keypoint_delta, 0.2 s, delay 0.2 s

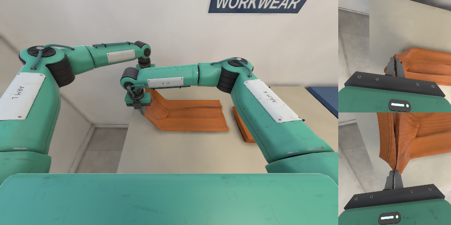R -140 480 366, 3 100 0, 100 -3 0, 4. L -134 478 608, 2 100 0, 100 -2 0, 5. Base. Head 0 53. Camera 668, 0 80 60, 100 0 0

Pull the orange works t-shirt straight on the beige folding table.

R557448500502500499493501499 L558448499500500500491499500 B500500500 E500500
